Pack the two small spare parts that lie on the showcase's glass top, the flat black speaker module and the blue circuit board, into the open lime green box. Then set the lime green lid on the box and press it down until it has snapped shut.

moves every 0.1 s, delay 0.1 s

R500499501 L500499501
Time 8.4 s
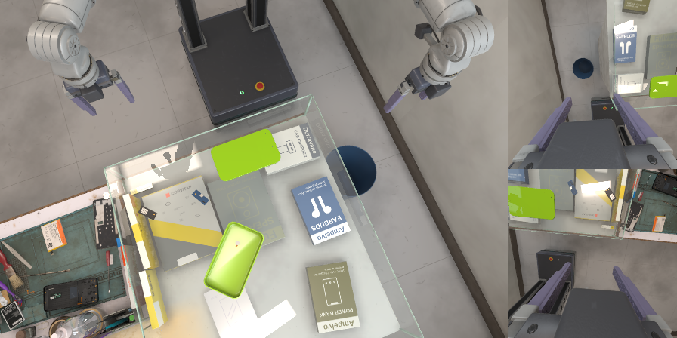C576 R418692334500600500406500465080e422629359 L587692335500600500406500465080e579629358

R505499496498498498500 L491499500500501503500
R513498488495496495500 L477498500501502508500
R523497480492493492500 L461497499502504513500
R530496473490491490500 L450494499502505517500
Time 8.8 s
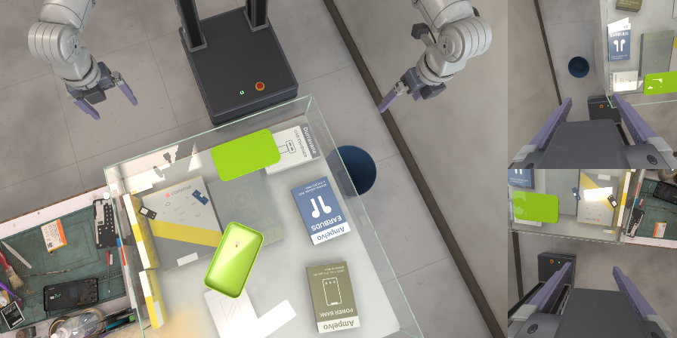C576 R421692331504600496408503462080e422629358 L581692334493600501406494467080e578629358

R533494469489489489500 L445491498502505520500
R534492468488489489500 L443488498502505521500
R535489468487489489500 L442485498501505521500
R535487469486489489495 L442482499501505520492
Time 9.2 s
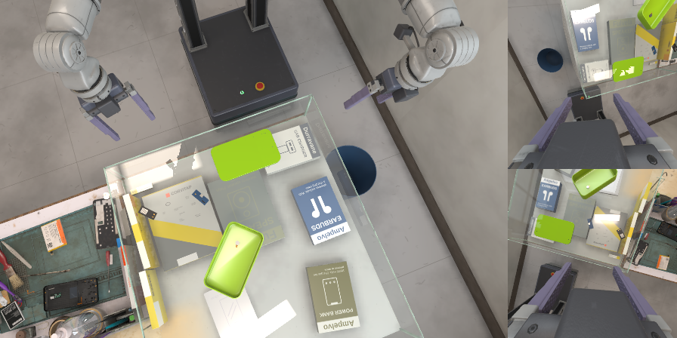C576 R434690318520596483415508448080e425629355 L559689333468594505408470473080e573629355

R536486467486489490500 L442482499500505518500
R538485466487489492479 L441483498499505515476
R541488463489489495500 L440488498498505510500
R542492462491488499460 L440493498498505505460
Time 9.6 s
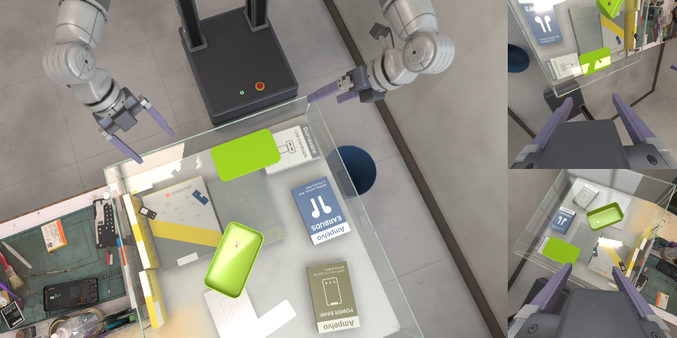C576 R451685302536588469427507432069e431629347 L532682333447584509416449480068e560629352

R536495466494490501460 L448497499498504502460
R529497473496492502463 L458498499498503501463
R520498483497494502500 L473498500
L488498501
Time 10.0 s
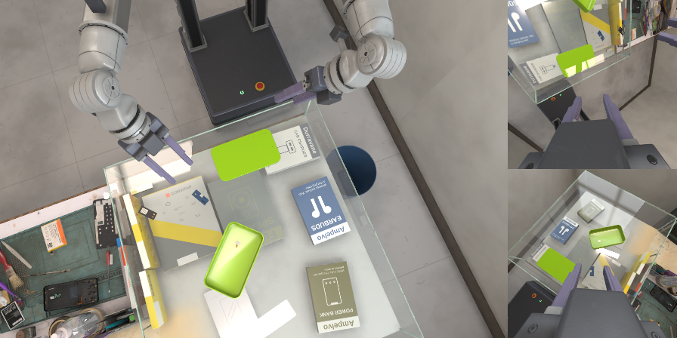C576 R463684290538587468436500423033e440629336 L515682332446583509416447485032e545629351

hold
R500498502
hold
hold
hold
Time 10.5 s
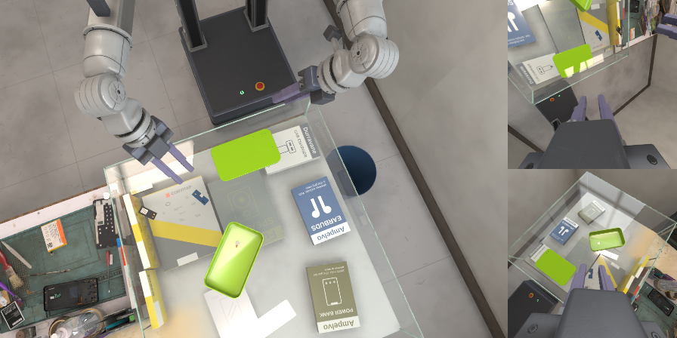C576 R463684290538587468436500423023e440629335 L514682332445583509417447485022e545629352

hold
R500498502 L501499502
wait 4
R501501501 L500501501
R501506501e500507500 L500506501e500507500
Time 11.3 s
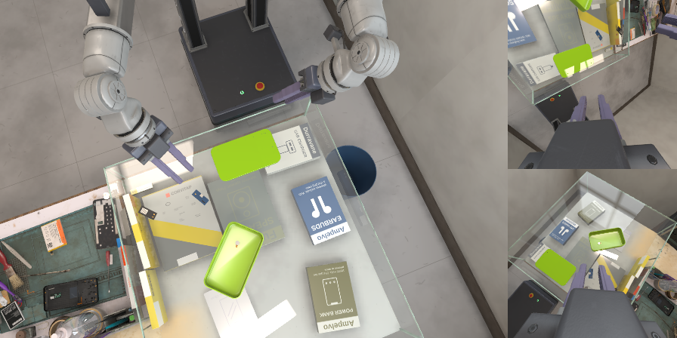C576 R463684290538587468436500423023e440629336 L514682332445583509417447485022e545629352

R501511501e500513500 L500512501e500513500
R500516501e499518501 L500517501e501518501
R500521501e500521500 L500521501e500521501
R500526501e501524499 L501526501e499524501
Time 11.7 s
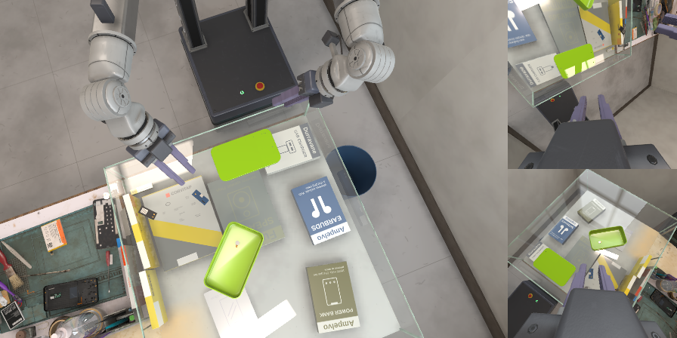C576 R463689290538587468436500423023e440634336 L514687332446583509417447485022e545634352

R500529501e503524498 L501530501e497524501
R500529501e502524498 L500529501e497524501
R500528501e501524499 L500528501e498524501
R501526501e500524500 L501526501e500524501
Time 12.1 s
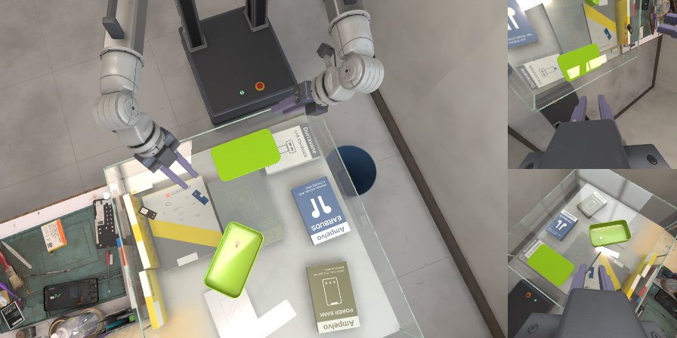C576 R463701290537588469436500423023e441646335 L514699332447584509416448485022e544646352

R501526501e500524500 L501526501e500524501
R500526501e500524500 L500526501e500524501
R500527501e500524500 L500527501e499524501
R500527501e500524500 L500527501e499524501
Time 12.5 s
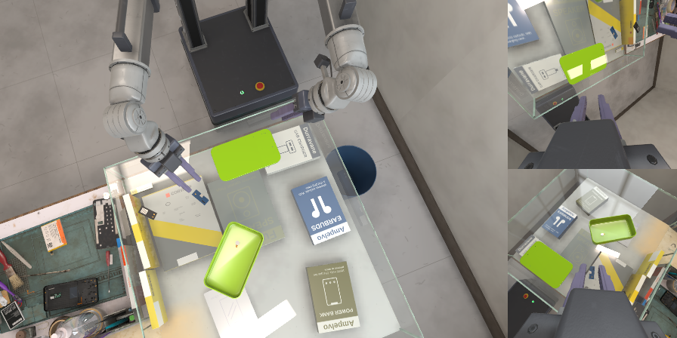C576 R463711290537588469436500423023e441656335 L514709332447584509416448485022e544656352

R500527501e501524500 L501528501e499524501
R500527501e500524500 L500527501e500524501
R500526501e500524500 L500526501e500524501
R500526501e500524500 L500526501e500524500
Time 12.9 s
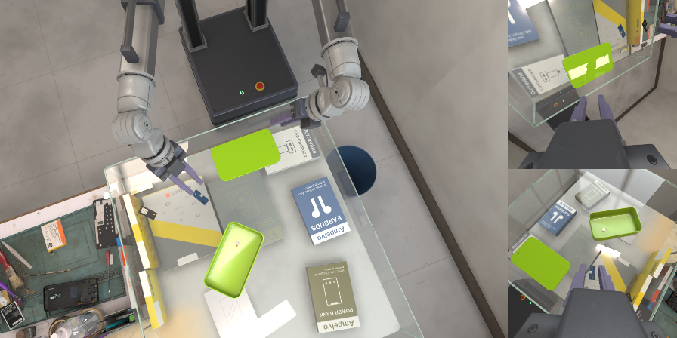C576 R463720290537588469436500423023e441664335 L514718332447584509416448485022e544664352

R500527501e500524500 L501527501e500524500
R501527501e501524500 L501527501e500524501
R501526501e501524500 L501527501e500524501
R500527501e500524500 L500527501e500524501
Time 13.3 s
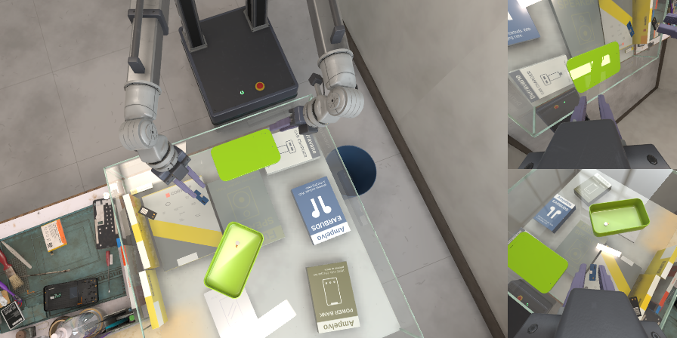C576 R463730290537588469436500423023e441674335 L515728332447584509416448485022e544674352

R500526501e499524500 L500526501e500524500
R500526501e500524500 L500526501e500524500
R500524501e499524501 L500524501e501524500
R500521501e498524502 L500521501e503524500
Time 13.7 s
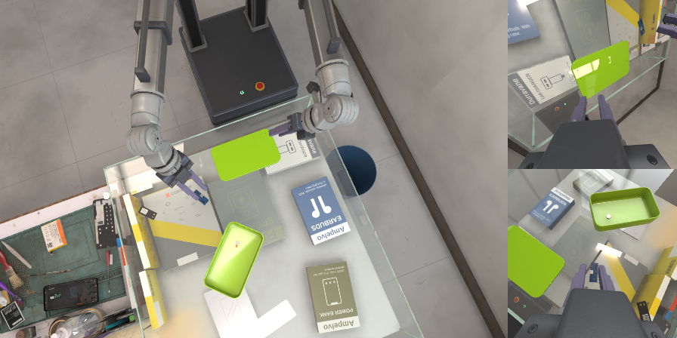C576 R463741290537587469436500423023e441686335 L514739332447584509416448485022e544686352

R500516501e498519502 L500516500e503519500
R501509501e499512501 L501510500e502512500
hold
R500499501
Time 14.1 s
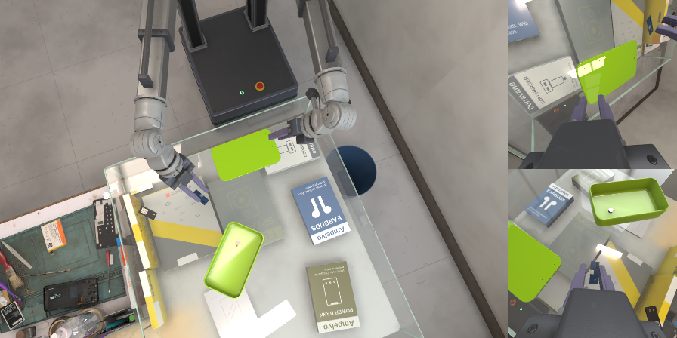C576 R463746290538587468436500423023e440692336 L515744332445583509417447485022e545692352

R500498501500500500500
hold
hold
R500505500503500504500
R500510500507500509500
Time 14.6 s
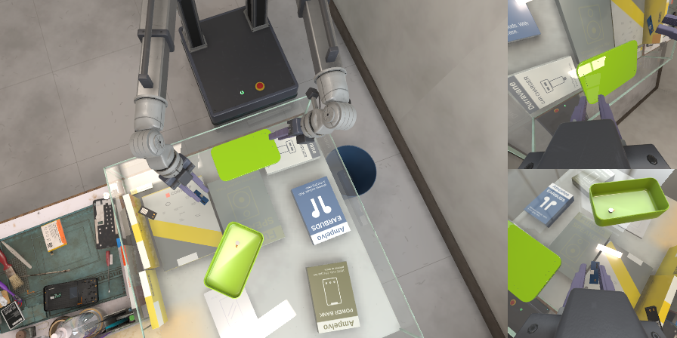C576 R463746291538587468436500423023e440692336 L515744332446583509417447485022e545692352

R501513500510500512500 L500499501
R500512501510500513500
R500509501508500511500
R500505501506501507500
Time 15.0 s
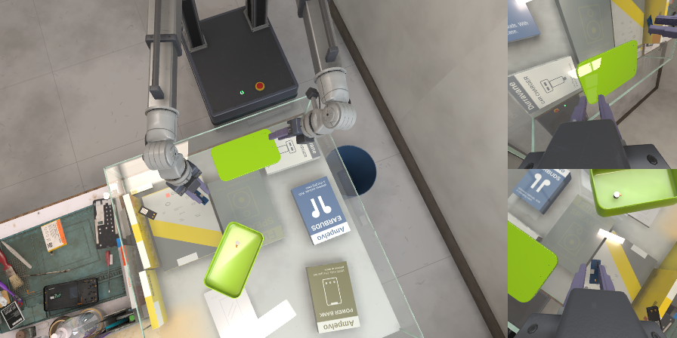C576 R463751290523595480436500423023e447692329 L515744332446583509417447485022e545692352

hold
R500500501501500501500
hold
hold
R501499501501500501500
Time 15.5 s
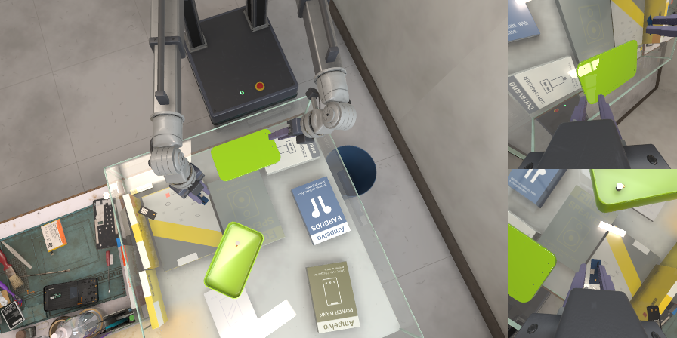C576 R463753290519597484436500423023e450692326 L515744332445583509417447485022e545692352

R501500501501500502484
hold
hold
R500499500501500500500
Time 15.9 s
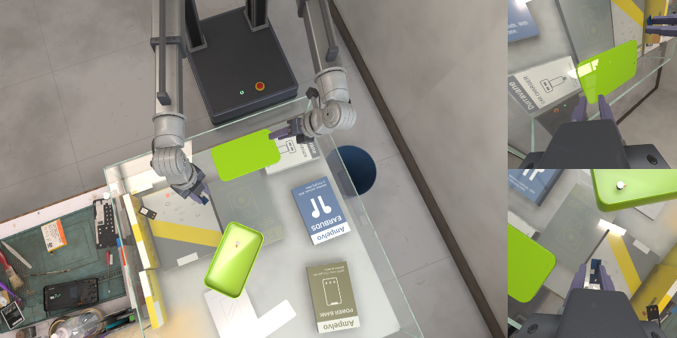C576 R463753290517597485436499423023e451692325 L515744332445583509417447485022e545692352

hold
hold
hold
R500500500
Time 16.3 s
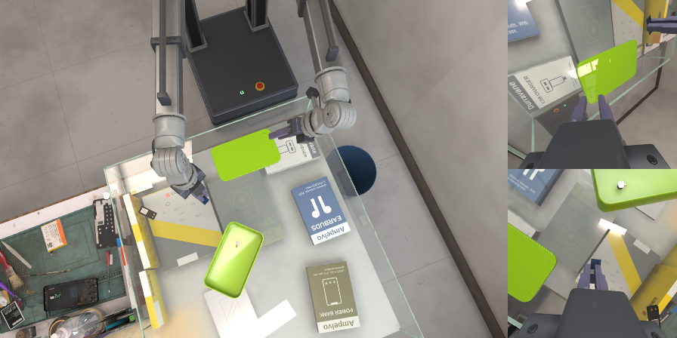C576 R463753290517597486436500423008e451692325 L515744333445583509417447485022e545692352

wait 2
R500497500497500496500
R501494499494500492500
R502489496490501488500
R505484491488502487500
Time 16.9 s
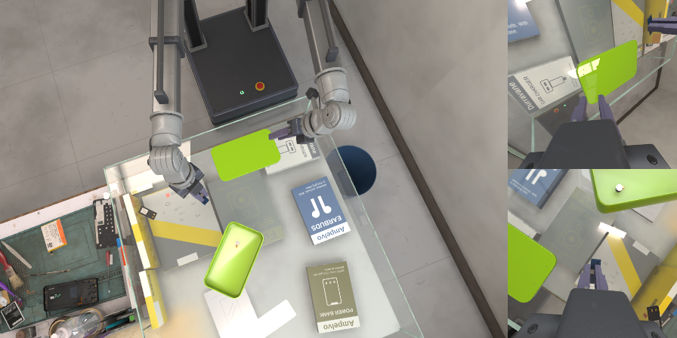C576 R463752290522596482436500423008e449692327 L515744332445583509417447485022e545692352

R511482481488505487500
R517481471488507487500
R522479463488509487500
R523478459488510488500
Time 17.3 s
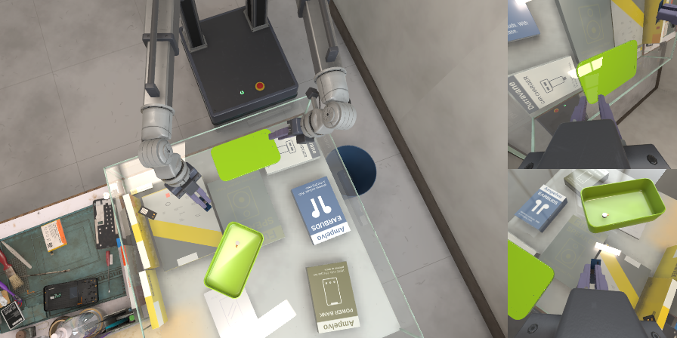C576 R468745281538585463430500428008e445692329 L515744332445583509417447485022e545692352

R524480456490510491500
R525484453492511493500
R527489452495511496500
R527494454497511498500
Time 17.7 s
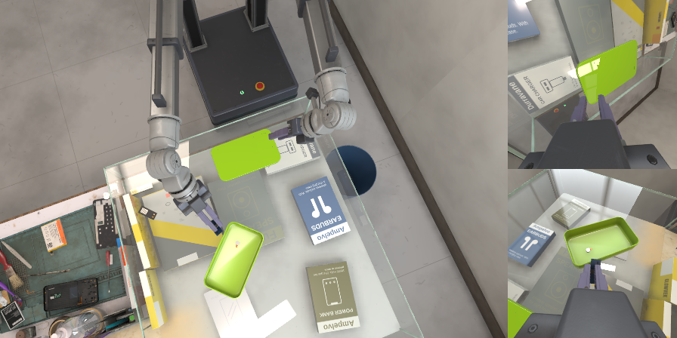C576 R478739263541575447421500439008e453692319 L515744332445583509417447485022e545692352

R522497461499510500500
R516498471499508500500
R509498484
hold
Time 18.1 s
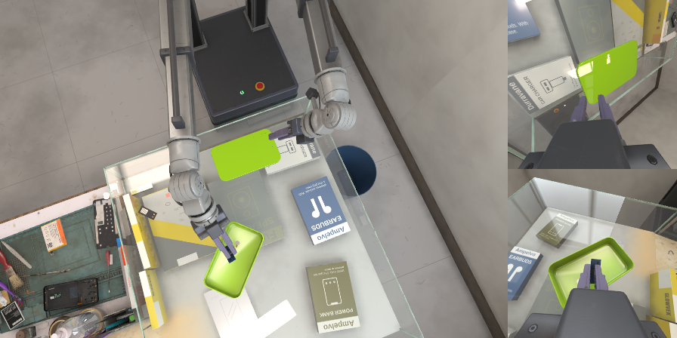C576 R485738249535574442414500449008e461692310 L515744332445583509417447485022e545692352

R500498501
hold
hold
R500506501504500502500
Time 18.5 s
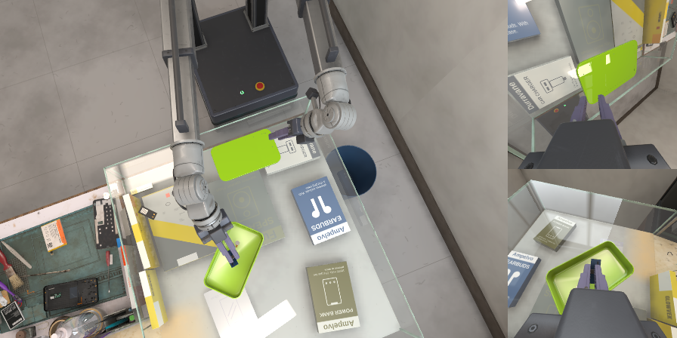C576 R486738247534573441414500450008e462692309 L515744332445583509417447485022e545692352

R499513501509500505500
R500518500513500507500
R500519500514500508500
R500518501514500509500
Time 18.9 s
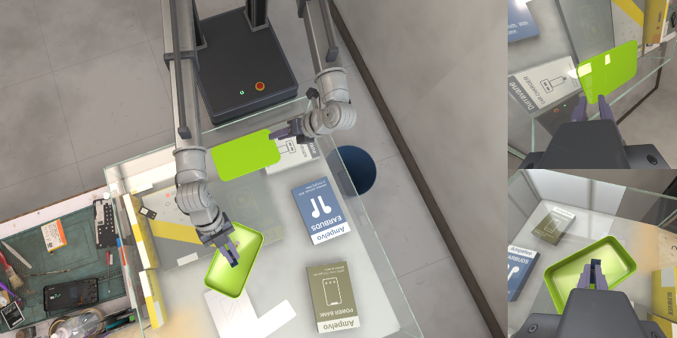C576 R486743247530581449414500450008e464692304 L515744332445583509417447485022e545692352

R500516501514500509500
R500511502511500507500
R500507501508500505508
hold
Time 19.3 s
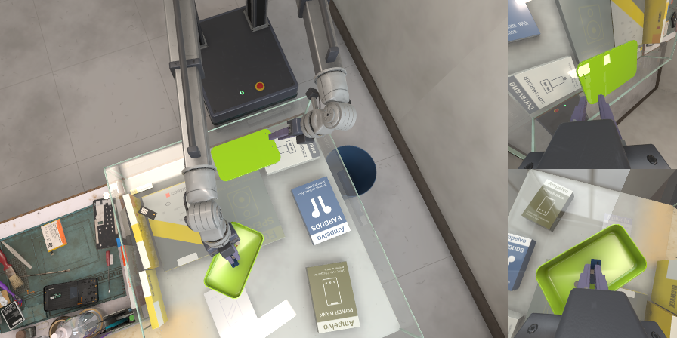C576 R486749247520592465414500450008e470692294 L515744332445583509417447485022e545692352

R500500501502500501500
hold
hold
hold
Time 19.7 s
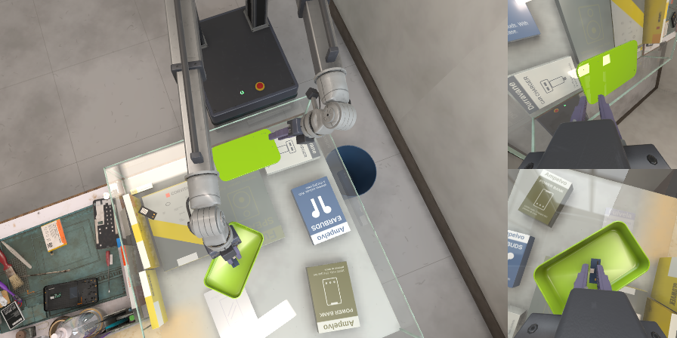C576 R486751247518593469414500450016e471692292 L515744332445583509417447485022e545692352

R500494501496500498500 L500494501498498504500
R500489501491500495500 L501490500495496507500
R497484503487499492500 L501488500492493509500
R493480505485498491500 L501487499490490508500
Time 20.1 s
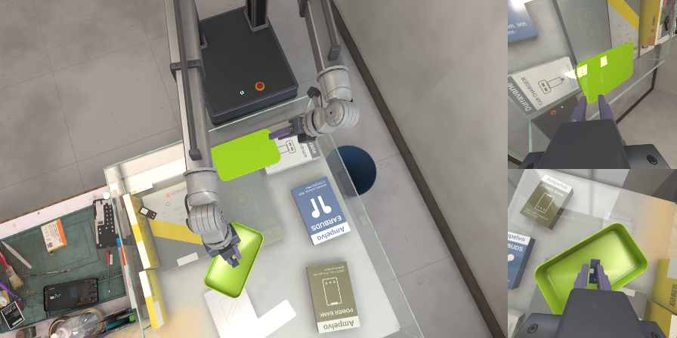C576 R486749247521591464414500450016e470692295 L515743332441581505420443484022e547692354

R483479510486495491500 L501490499489489505500
R473481515488493492506 L502493499488488502497
R462486519492490494500 L502496498488488498500
R457491523495488497513 L502498498488487496496
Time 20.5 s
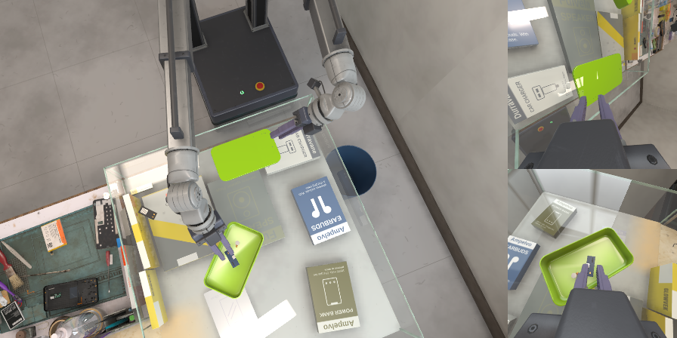C576 R478741251535579449418500443016e452692309 L515739331436575482427434482022e550692369

R454495524498487499500 L501499498489488494500
R453498525500487499520 L501499498489488494500
R453499525500486500500 L501498498490488493500
R453499525500486500515 L501499498491488492500
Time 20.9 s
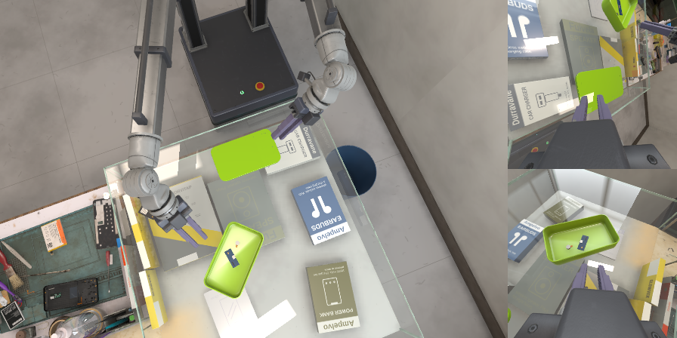C576 R459740261545577455429500430029e430692315 L516739330447575461425437480018e544692381

R452499525500486500500 L501499498491487491500
R452499525500487500500 L502499498492487490500
R452499525500487500500 L502499499493487489500
R453500525501487501500 L502499498494488489500
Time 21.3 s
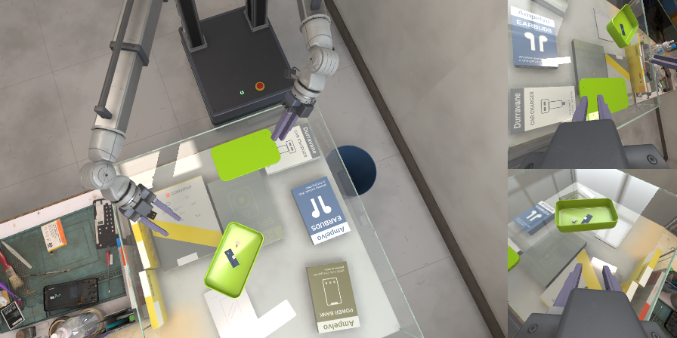C576 R443740269552577462442500419039e415692318 L516739329462575446422443474018e537692388

R461501520501489501500 L501499499496490491500
R470501516501491502500 L501499499497492493500
R484501509 L501499500498495496500
R494500504 L501498500
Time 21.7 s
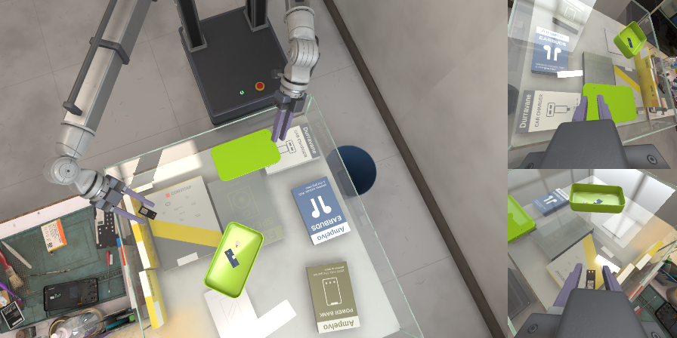C576 R425741278556578472456500410039e397692320 L516739328482575437420452466018e527692393

hold
hold
hold
hold
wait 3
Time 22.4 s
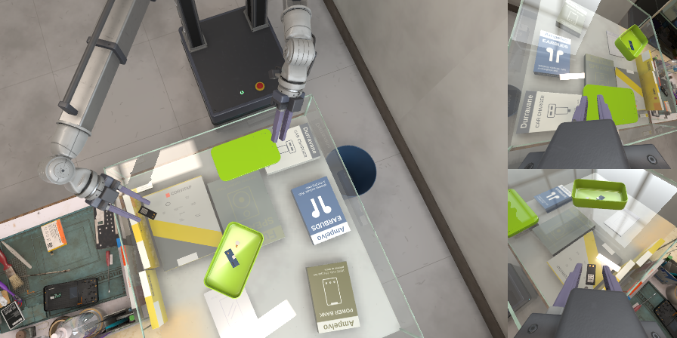C576 R425741279556578473456500410039e397692320 L516739328483575436419452465018e527692393

R501501500 L500501501
R501506500e500508498 L500507501e500508500
R501512500e500514499 L501513501e500514499
R501514501e500515499 L501515500e500515499
R501509501e500510499 L501509500e500510499
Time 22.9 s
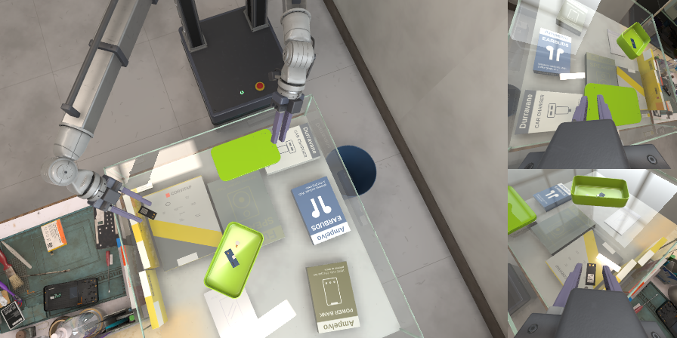C576 R425745278556578473456500410039e397696320 L516743328483575436419452465018e527696393

hold
hold
hold
hold
R501507501503499506500
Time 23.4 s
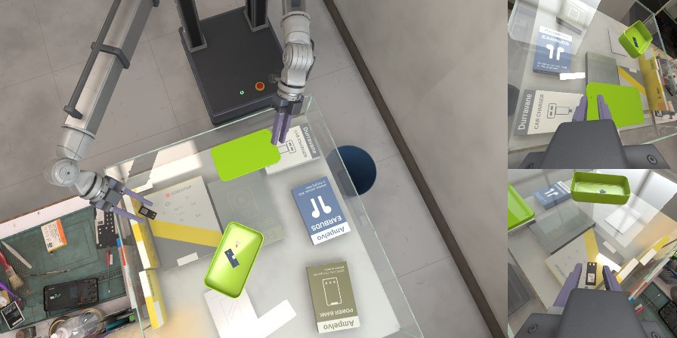C576 R425746279556578473456500410039e397697320 L516744328483575436420452465018e527697393

R501514501505499511500
R501515500506500512500
R500510500504500509500
R500505501502500505500 L500499501
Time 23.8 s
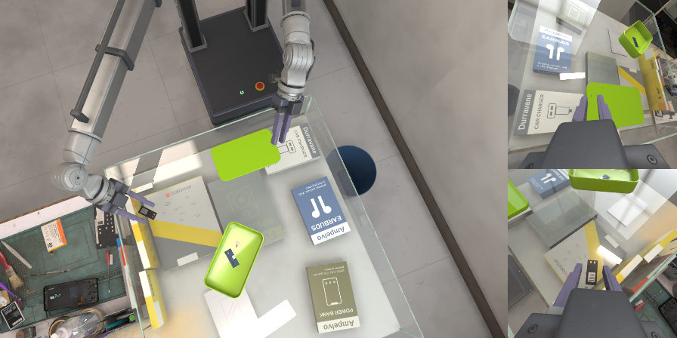C576 R425751278546586478457500410039e403697316 L517744328483575436420452465018e527697393

hold
hold
R500499501500500500479
hold
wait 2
